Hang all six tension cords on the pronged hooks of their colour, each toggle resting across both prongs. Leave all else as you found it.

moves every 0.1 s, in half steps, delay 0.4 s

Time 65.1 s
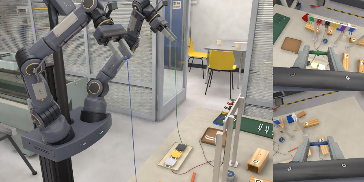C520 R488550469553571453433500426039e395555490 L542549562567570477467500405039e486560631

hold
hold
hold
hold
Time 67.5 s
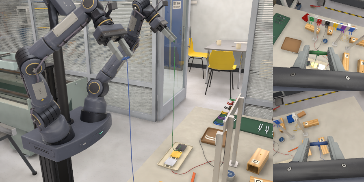C520 R488550470553571453433500426039e395555490 L542549562567570477467500405039e486560631

L511506502 B542520501
B548524501
B550525500
B546523500
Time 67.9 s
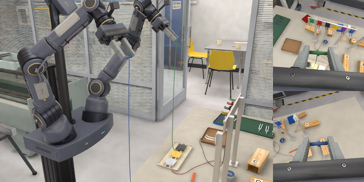C520 R495549469553571453433500426039e403555489 L549549561567570477467500405039e494560630

B537518501
B525512501
R489496500 B511505500
L489494500
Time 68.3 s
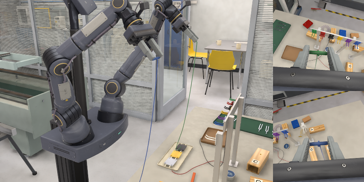C520 R518550467552571453433500426039e421555488 L572550560567571477467500405039e512560629

hold
hold
hold
hold
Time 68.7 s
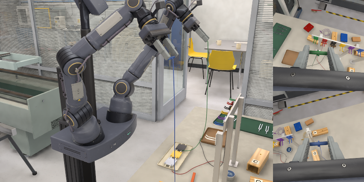C520 R527549467553571453433500426039e433555487 L581549559567570477468500405039e524560629

hold
hold
hold
L499500501
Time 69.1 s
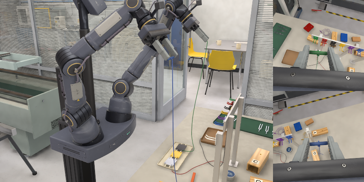C520 R527550467553571453433500425039e434555487 L581550559567571477468500405039e525560628

hold
R499500501
hold
hold
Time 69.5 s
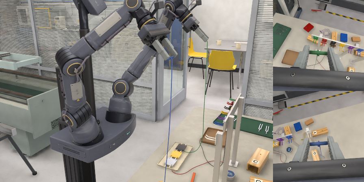C520 R527549467553571453433500425039e434555487 L581549559567570477468500405039e525560628

hold
hold
hold
hold
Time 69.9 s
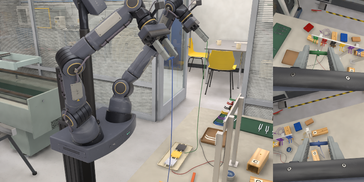C520 R527550467553571453433500425039e434555487 L581550559567570477468500405039e525560628

hold
hold
hold
hold
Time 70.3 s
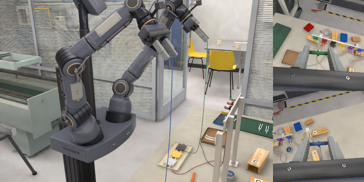C520 R527550467553571453433500425039e434555487 L581550559567570477468500405039e525560628

hold
hold
hold
hold
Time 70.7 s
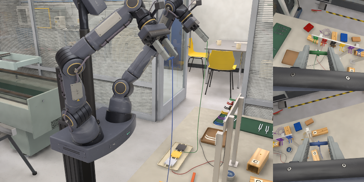C520 R527550467553571453433500425039e434555487 L581550559567570477468500405039e525560628

hold
hold
hold
hold
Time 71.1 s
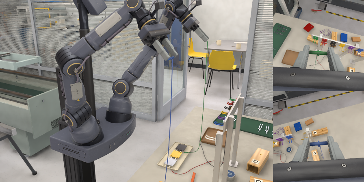C520 R527550467553571453433500425039e434555487 L581550559567570477468500405039e525560628

hold
hold
hold
hold
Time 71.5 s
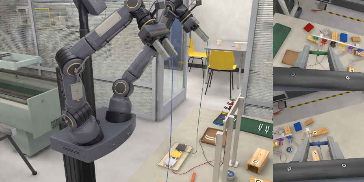C520 R527550467553571453433500425039e434555487 L581550559567570477468500405039e525560628

hold
hold
hold
hold
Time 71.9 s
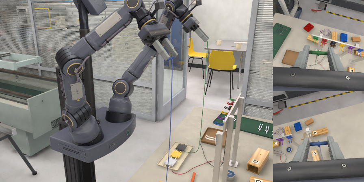C520 R527550467553571453433500425039e434555487 L581550559567570477468500405039e525560628

hold
hold
hold
hold
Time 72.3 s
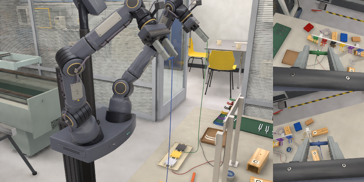C520 R527550467553571453433500425039e434555487 L581550559567570477468500405039e525560628

L507524501500502500500
L517550499500504500500
L527574500500508500500
L530586500499510499500
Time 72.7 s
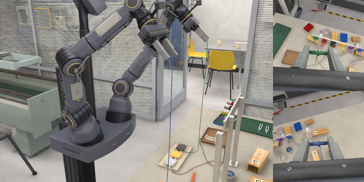C520 R527550467553571453433500425039e434555487 L581550559567570477468500405039e525560628

L533594500499510499500
L534592499500508500500e528540537
L534592499500510500500e531544531
L534594499500510500500e528544531
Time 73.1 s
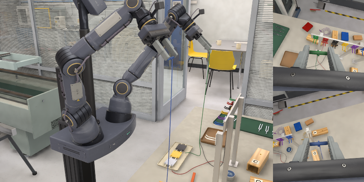C520 R527550467553571453433500425039e434555487 L586562559566570474464500407039e527563635

L533596500499508499500e527544527
L534596499499508499500e527546524
L533592500500510500500e528548520
L530584500500510500500e526546516
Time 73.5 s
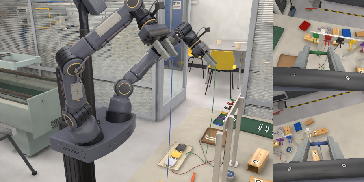C520 R527550467553571453433500425039e434555487 L594583559565570470457500410039e532571644

L523566499499506499500e519536512
L514548499499504499500e513526507
L506522500e507514501
hold
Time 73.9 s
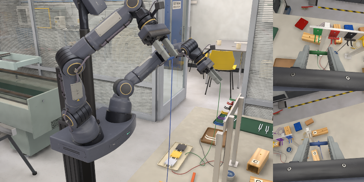C520 R527550467553571453433500425039e434555487 L602606558562570464451500413039e539584650

hold
hold
hold
hold
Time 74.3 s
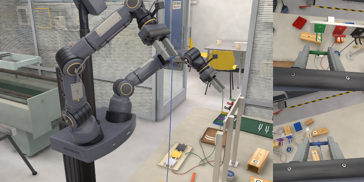C520 R527550467553571453433500425039e434555487 L605613558562569463449499414039e540587651

hold
hold
hold
hold
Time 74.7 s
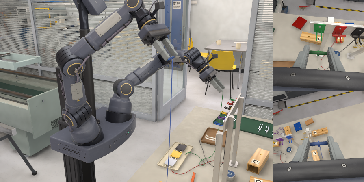C520 R527550467553571453433500425039e434555487 L605613558562569463449500414039e540587651

hold
hold
hold
hold
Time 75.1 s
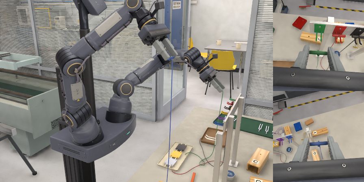C520 R527550467553571453433500425039e434555487 L605613558562569463449500414039e540587651

hold
hold
hold
hold
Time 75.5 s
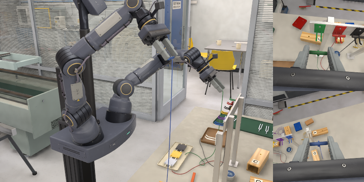C520 R527550467553571453433500425039e434555487 L605613558562569463449500414039e540587651

hold
hold
hold
hold
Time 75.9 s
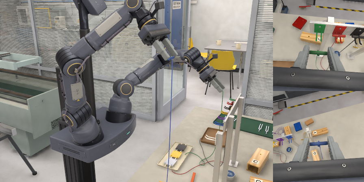C520 R527550467553571453433500425039e434555487 L605613558562569463449500414039e540587651

hold
hold
hold
hold
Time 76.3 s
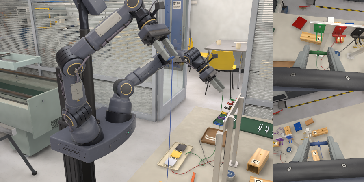C520 R527550467553571453433500425039e434555487 L605613558562569463449500414039e540587651

L510510493
L523520483
L532524477
L530520479
L530514482501500499500
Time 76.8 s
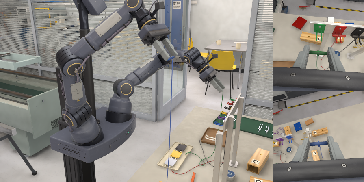C520 R527550467553571453433500425039e434555487 L605613558562569463449500414039e540587651

L529506483
L525504482
L522506485
L512508492
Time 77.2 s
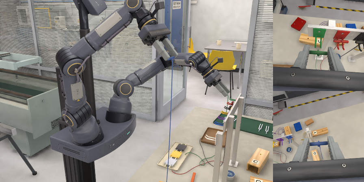C520 R527550467553571453433500425039e434555487 L611618554562569463449499414039e545591647

L503510497
L497506500
hold
hold
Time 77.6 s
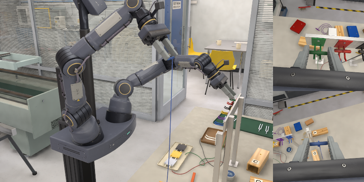C520 R527550467553571453433500425039e434555487 L618620550562569463449500414039e548593641

hold
hold
hold
hold
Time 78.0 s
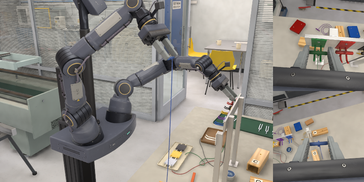C520 R527550467553571453433500425039e434555487 L618621550562569463449500414039e548594641

hold
L497498500500500500510
hold
hold
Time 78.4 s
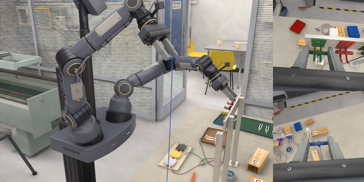C520 R527550467553571453433500425039e434555487 L618621550562569463449500414039e548594641

hold
hold
hold
R505504507 L493490505
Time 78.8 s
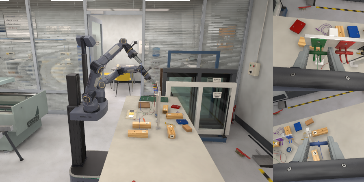C516 R510546645568571482475500403039e418551621 L553617761572569496494500400039e449590810

R510516526499496498500 L479476501e491494505
R520528548499492498500 L460462502
R528538564501490496500 L440454505
R533546573501490496500 L421454505
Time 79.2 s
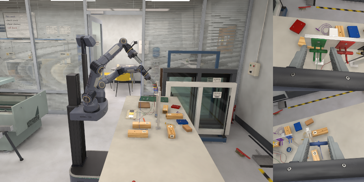C516 R510546646568571482475500403039e418552621 L553617761572569496494500400049e449589810

R535550579499490496500 L404464501501502502500
R535548579501488496500 L405496496499506504500e439484531
R534550577501488496500 L416538490500510506500e453508534
R532556571501490496500 L427568486501514508500
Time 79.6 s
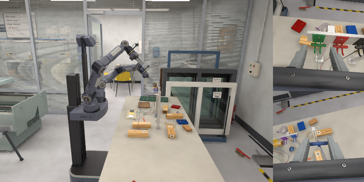C516 R515553657571569486480500402039e424553622 L543609761572569496494500400049e439583814

R533566567499490498500 L435580485502514510500
R528570554499492498500 L446570488501512508500
R523582540499494498500 L457556488500510506500
R517592528500496500500 L471536491499506504500
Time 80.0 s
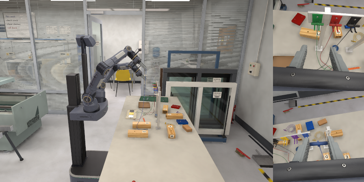C516 R522562672573568491487500401039e431556625 L526610760570571493490500400049e430581819

R513594512501498502500e525526487 L487514494
R510596503e524528483
R506592498501498504500
R503578497 L497498499
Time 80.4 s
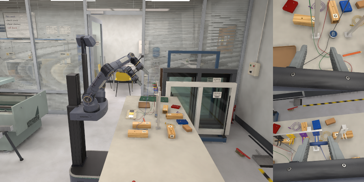C516 R530581686575566495493499400039e440561628 L513626758565575487481500402049e424586824

R501556497
R499536498
R497516499
hold
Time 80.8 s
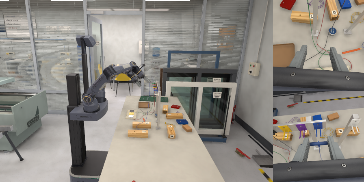C516 R532602687573568496495500400039e444566625 L513627757564575487480500402049e424586824

R499498498
hold
R497498499
hold
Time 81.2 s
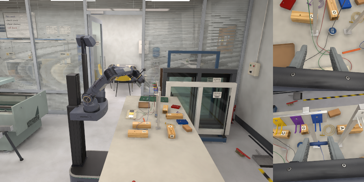C516 R533609687573568496495500400039e445567625 L513627757564575487480500402049e424586824

hold
hold
hold
hold
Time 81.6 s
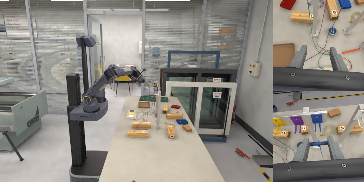C516 R533609687573568496495500400039e445567625 L513627757564575487480500402049e424586824

hold
hold
hold
hold
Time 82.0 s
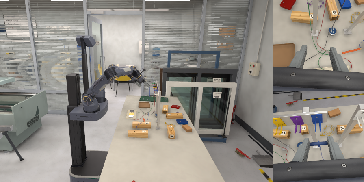C516 R533609687573568496495500400039e445567625 L513627757564575487480500402049e424586824

hold
hold
hold
R514508497
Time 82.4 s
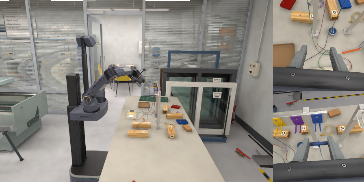C516 R533609687573568496495500400039e445567625 L513627757564575487480500402049e424586824

R531520497
R539522496
R540520498
R537512497
R535506496
